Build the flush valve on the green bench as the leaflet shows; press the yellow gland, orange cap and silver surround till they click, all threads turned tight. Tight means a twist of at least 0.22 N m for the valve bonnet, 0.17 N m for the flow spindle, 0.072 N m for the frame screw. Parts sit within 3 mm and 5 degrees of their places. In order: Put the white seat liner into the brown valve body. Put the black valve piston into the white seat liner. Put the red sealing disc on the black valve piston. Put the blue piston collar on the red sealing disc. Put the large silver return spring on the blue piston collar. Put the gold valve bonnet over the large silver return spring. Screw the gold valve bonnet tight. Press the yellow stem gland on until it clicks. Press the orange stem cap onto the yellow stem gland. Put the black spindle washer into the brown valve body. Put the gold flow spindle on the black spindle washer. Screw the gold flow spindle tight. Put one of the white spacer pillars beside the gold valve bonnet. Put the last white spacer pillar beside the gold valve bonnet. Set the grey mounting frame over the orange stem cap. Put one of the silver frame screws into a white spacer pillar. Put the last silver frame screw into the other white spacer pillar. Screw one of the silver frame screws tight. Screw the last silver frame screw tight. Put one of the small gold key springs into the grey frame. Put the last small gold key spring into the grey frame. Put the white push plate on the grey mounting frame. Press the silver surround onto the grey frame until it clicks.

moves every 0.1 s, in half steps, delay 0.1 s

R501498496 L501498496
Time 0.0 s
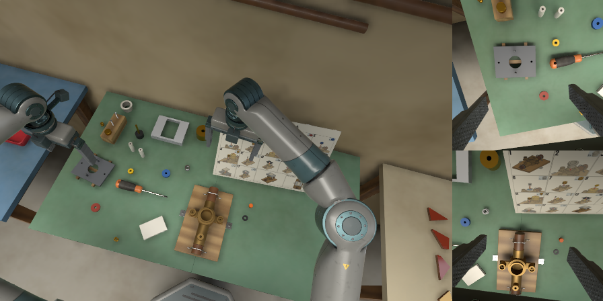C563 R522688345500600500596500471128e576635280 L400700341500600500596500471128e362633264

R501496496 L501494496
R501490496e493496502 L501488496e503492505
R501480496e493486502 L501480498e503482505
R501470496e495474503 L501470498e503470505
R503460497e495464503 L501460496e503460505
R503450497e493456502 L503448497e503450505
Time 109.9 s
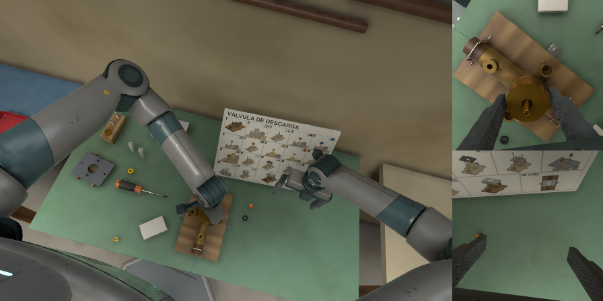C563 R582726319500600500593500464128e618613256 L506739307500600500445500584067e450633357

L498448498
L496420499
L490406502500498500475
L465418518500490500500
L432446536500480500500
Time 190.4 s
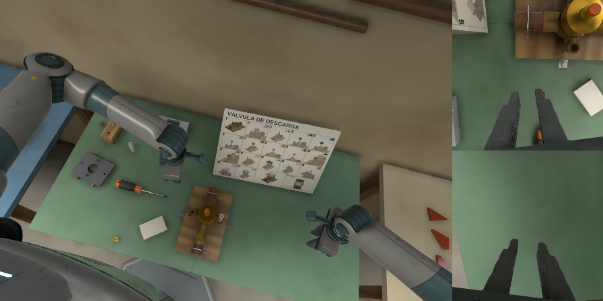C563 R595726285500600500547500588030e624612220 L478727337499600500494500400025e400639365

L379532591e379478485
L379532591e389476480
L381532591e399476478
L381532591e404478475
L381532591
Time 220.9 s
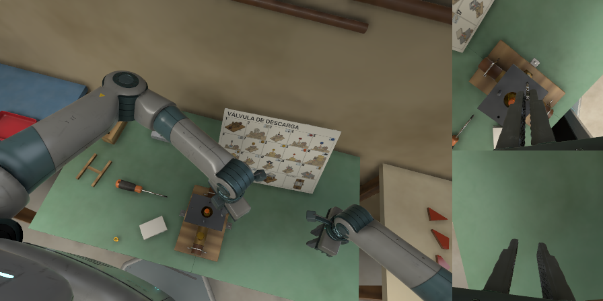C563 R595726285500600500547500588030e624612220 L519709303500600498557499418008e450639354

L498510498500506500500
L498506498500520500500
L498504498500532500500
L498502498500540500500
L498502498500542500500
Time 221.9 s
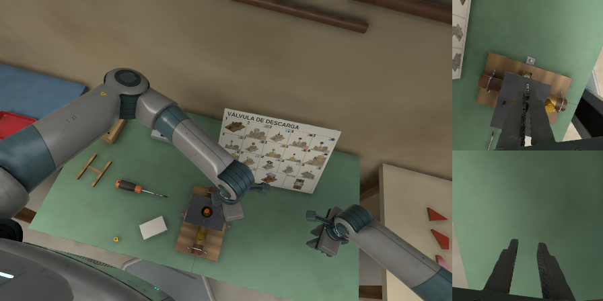C563 R595726285500600500547500588030e624612220 L519711303499600498519499402008e451637355

L496502499500536498500
L498506498500524498500
L498506498500518500500
L498506498500524500500
L498504498500534500500
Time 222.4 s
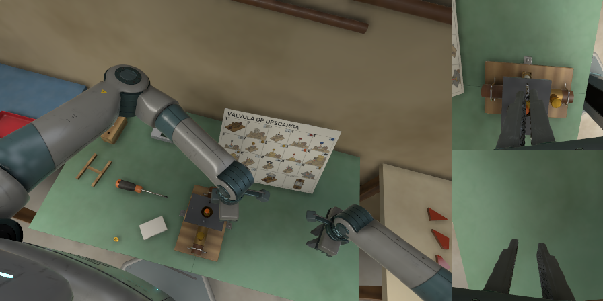C563 R595726285500600500547500588030e624612220 L519712303499600498498498400008e452635355

L498502498500540500500
L498500498500542500500
L498500500500544500500
L498500500500544500500
L496500501500544500500
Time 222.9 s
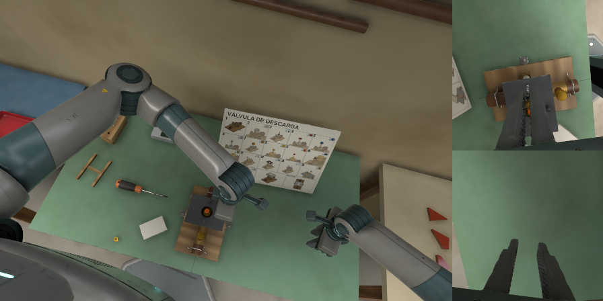C563 R595726285500600500547500588030e624612220 L519713304499600498471498404008e453633355

L496504499500536498500
L495508497
L497512497
L498512498500504500500
L498514498
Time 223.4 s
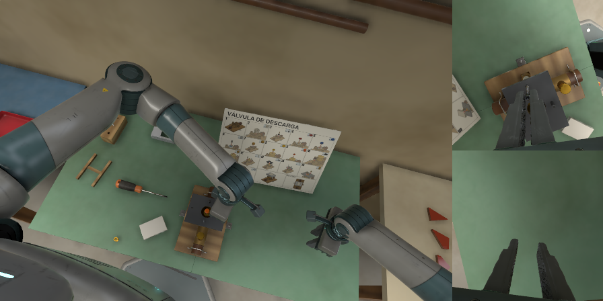C563 R595726285500600500547500588030e624612220 L519714304499600498453498412008e453632355

L498514498
L498514498
L498512498
L498512498
L498514498
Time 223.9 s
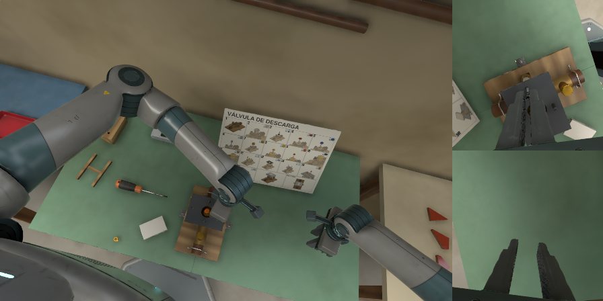C563 R595726285500600500547500588030e624612220 L519718304499600498453498412008e453634355

L498514498
L498514498
L498514498
L498514498
L498514498
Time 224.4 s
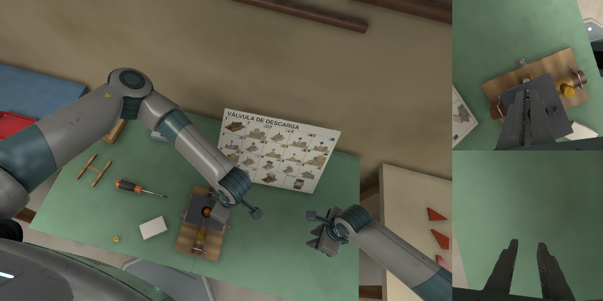C563 R595726285500600500547500588030e624612220 L519721304499600498453498412008e453636354

L496514499
L496514499
L496514499
L498514498
L498514498e505502497
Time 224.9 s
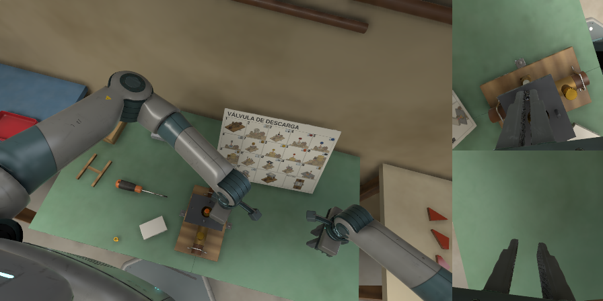C563 R595726285500600500547500588030e624612220 L519724304499600498453498412008e453638353

L498514498
L498514498
L498510498500508500500
L498508498502520500500
L498504498502532500500
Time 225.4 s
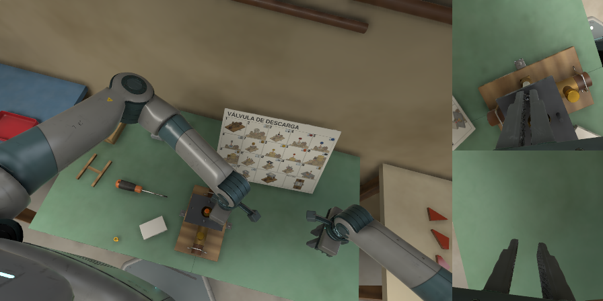C563 R595726285500600500547500588030e624613220 L519727303498600498451498413008e453639353

L498502498500540500500
L498502500500544500500
L496502501500544500500
L496504501500544500500
L496504499500544500500
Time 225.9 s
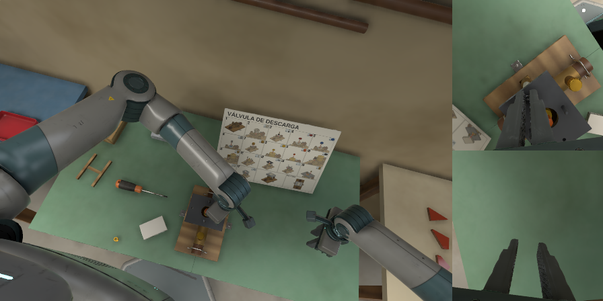C563 R595726285500600500547500588030e624613220 L519727304498600499429498429008e454637353

L496500499500544500500
L496502499500544500500
L496502499500538500500
hold
hold
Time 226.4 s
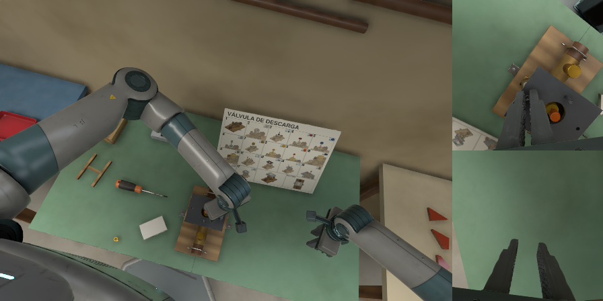C563 R595726285500600500547500588030e624613220 L519728304498600500412498452008e456635353

hold
hold
hold
L496502499500542500500
L496502499500584500500e520470497
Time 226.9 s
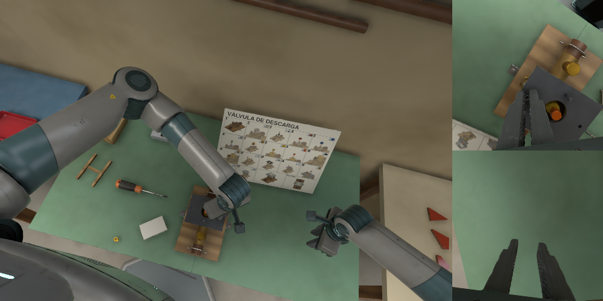C563 R595726285500600500547500588030e624613220 L519728304498600500410498456008e456634353

L496502499500618500500
L496502499500630500500
L496502499500636500500
L495502497500638500500
L495502497500638500500
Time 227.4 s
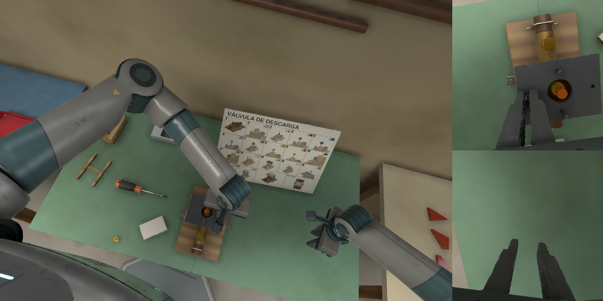C563 R595726285500600500547500588030e624612220 L519728304499600501406499533008e459627353

L495502497500638500500e521460495
L495502497500638500500
L494502499500638500500
L494502499500638500500
L494502499500630500510
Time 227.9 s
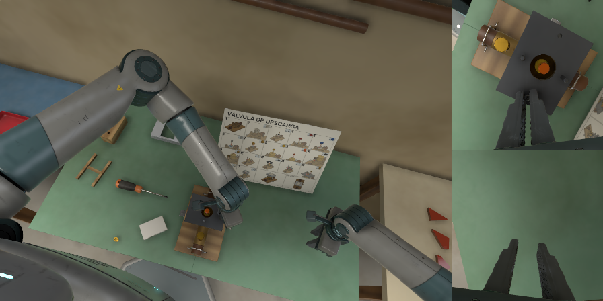C563 R595726285500600500547500588030e624612220 L519728304500600501472499596008e463619352

L494502499500596500500
hold
hold
L497498497500508500500
hold
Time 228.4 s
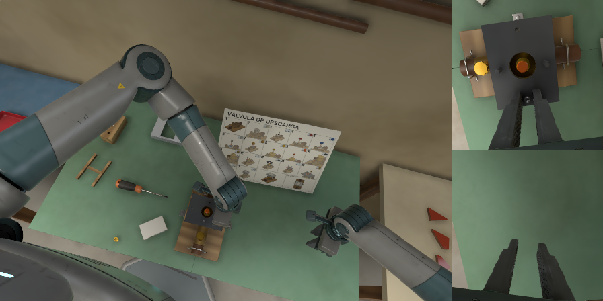C563 R595726285500600500547500588030e624612220 L519728304501600501522499597018e465615352

L498498498
hold
hold
L494472501498498500500
L485448507498494502500e490456510
L458442530498484502500
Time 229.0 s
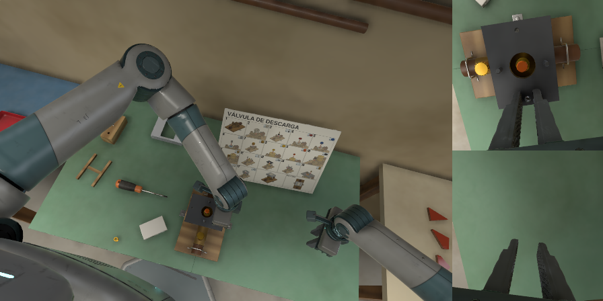C563 R595726285500600500547500588030e624612220 L519726304501600501523499597018e465615352

L427454556498472500500
L399476579498462500500
L386492592500458500500
L380504595500456500500
L379508598500454500500
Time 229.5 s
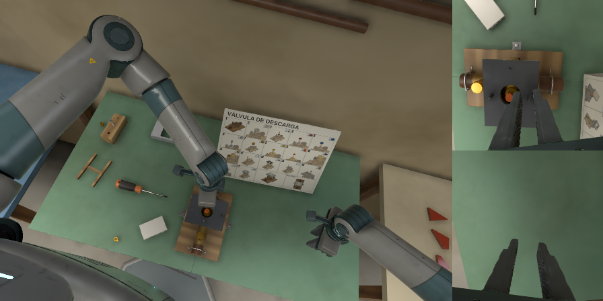C563 R595726285500600500547500588030e624612220 L503720317500600500502500600018e450607361

L378510596500454502500
L378510596500454502500
L380510595500454500500e350506524
L379510598500454500500e335522515
L378510596500454500500
